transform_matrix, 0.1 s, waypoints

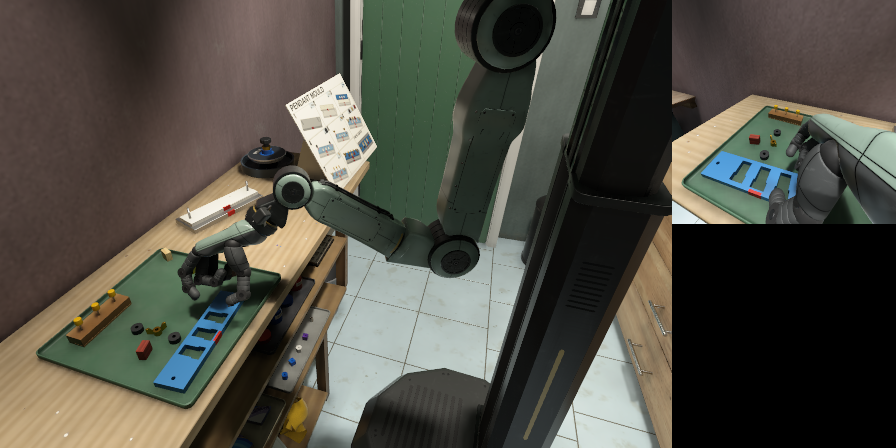R 496 277 60, -6 53 -85, 99 11 0, 35, tips 20 19 135, 20 94 137, 8 53 89, -13 49 79. Base. Camera 65 713 585, 32 -78 -54, -93 -37 -2
matrix: -0.094 0.994 -0.061 0.496 0.843 0.112 0.526 0.277 0.530 -0.002 -0.848 0.060; gripper: 0.035; thumb: 0.020 0.019 0.135; index: 0.020 0.094 0.137; middle: 0.008 0.053 0.089; ring: -0.013 0.049 0.079
base: 0.000 0.000 0.000

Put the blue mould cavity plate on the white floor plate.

matrix: -0.102 0.993 -0.064 0.498 0.841 0.121 0.527 0.288 0.531 0.000 -0.847 0.060; gripper: 0.034; thumb: 0.019 0.019 0.135; index: 0.021 0.094 0.137; middle: 0.008 0.053 0.090
base: 0.000 0.000 0.001
